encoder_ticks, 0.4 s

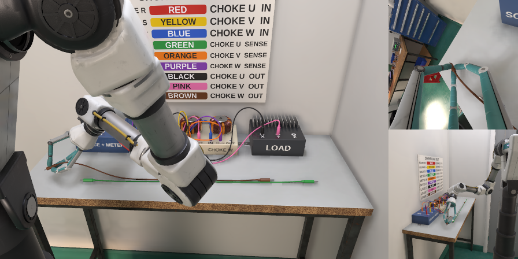R joints 9 23 -37 110 55 -65 137, 450 71 50, 11 74 -66, -9 -66 -75, 6, tips 0 -11 199, 7 5 199, -7 5 199. Torso joints 542. Base. Camera -383 -293 616, 86 -10 -50, -14 -99 -3
2150,2304,1627,3304,2676,1303,3605,6,0,-11,199,7,5,199,-7,5,199,542,0,0,2048

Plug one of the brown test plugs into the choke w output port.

2268,2405,1643,3352,2808,1115,3562,0,0,2,195,-7,-5,192,8,-4,192,542,0,0,2048
